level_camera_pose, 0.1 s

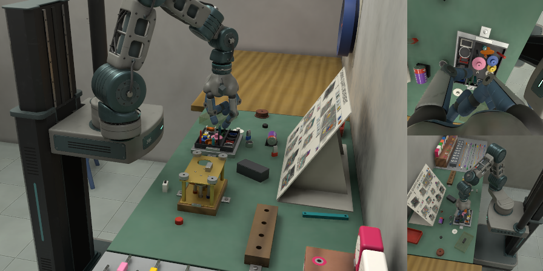R 62 538 1344, 1 100 0, -70 0 71, 23, tips 0 -20 157, -23 0 98, 0 21 158, -21 0 124. Base. Camera 617, 1 40 92, 100 -2 0
R515634586501600500430500571023t500500500i500500500m500500500r500500500 B500500500

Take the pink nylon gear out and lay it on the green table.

R513636581500600499430500571023
